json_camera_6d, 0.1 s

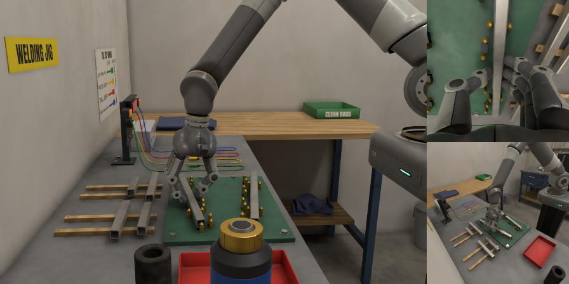R -62 130 1006, -11 97 22, -97 -6 -24, 19, tips 0 -23 175, 30 20 178, 0 20 178, -30 20 178. Base. Camera 417, 0 -97 -25
{"arm": {"position": [-0.062, 0.130, 1.006], "rotation": [0.216, 0.238, -0.947, -0.970, -0.059, -0.237], "gripper": 0.019, "thumb": [0.000, -0.023, 0.175], "index": [0.030, 0.020, 0.178], "middle": [0.000, 0.020, 0.178], "ring": [-0.030, 0.020, 0.178]}, "base": [0.000, 0.000, 0.000]}

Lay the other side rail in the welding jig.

{"arm": {"position": [-0.062, 0.115, 1.002], "rotation": [0.212, 0.239, -0.948, -0.971, -0.061, -0.233], "gripper": 0.024, "thumb": [0.000, -0.025, 0.175], "index": [0.030, 0.022, 0.178], "middle": [0.000, 0.022, 0.178], "ring": [-0.030, 0.022, 0.178]}, "base": [0.000, 0.000, 0.000]}
